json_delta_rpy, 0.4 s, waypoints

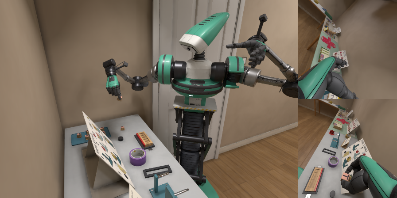R 215 -456 320, -7 23 -97, 95 30 0, 9, tips 16 29 124, 16 61 125, 7 45 63, -11 43 55, -22 42 50. L 426 130 634, 54 -84 -9, -82 -55 18, 96, tips 15 12 123, 21 -106 124, 4 -106 125, -13 -107 122, -28 -104 102. Base. Camera 1162 -40 718, -90 -22 -38, -23 97 -1

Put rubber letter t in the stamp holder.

{"right": {"position": {"x": 7.2, "y": 108.5, "z": -110.0}, "rotation": {"roll": 13.0, "pitch": 4.1, "yaw": 23.0}, "grip": 0.00, "thumb": {"thumb_x": 1.8, "thumb_y": 17.0, "thumb_z": -5.1}, "index": {"index_x": 1.6, "index_y": -15.9, "index_z": -5.4}, "middle": {"middle_x": 0.0, "middle_y": -0.3, "middle_z": 0.2}, "ring": {"ring_x": -0.2, "ring_y": 0.4, "ring_z": -0.3}, "little": {"little_x": 0.6, "little_y": -0.4, "little_z": 0.6}}, "left": {"position": {"x": -0.1, "y": 0.1, "z": 0.0}}, "base": {"forward": -0.1, "left": -0.2, "turn_left": 0.0}}
